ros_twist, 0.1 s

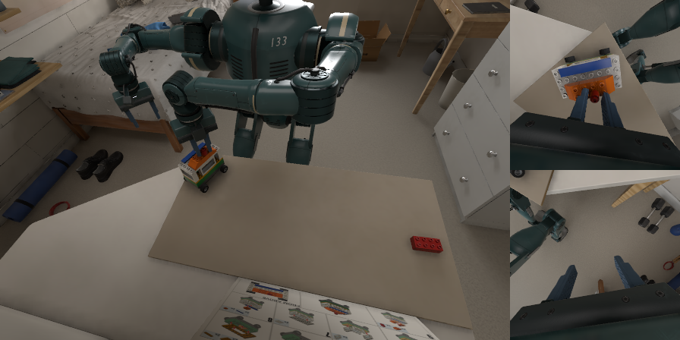R 259 -390 131, 0 0 -100, 77 -63 0, 69. L 355 -109 148, 0 1 -100, -72 69 0, 25. Base. Camera 744 226 653, -56 -25 -79, -32 95 -7

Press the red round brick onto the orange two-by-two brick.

right_twist: {linear: {x: 0.000, y: 0.000, z: 0.000}, angular: {x: 0.00, y: 0.00, z: 0.00}}
right_gripper: {position: 0.069}
left_twist: {linear: {x: 0.000, y: 0.000, z: 0.009}, angular: {x: 0.00, y: 0.00, z: 0.00}}
left_gripper: {position: 0.030}
cmd_vel: {linear: {x: 0.000, y: 0.000}, angular: {z: 0.00}}
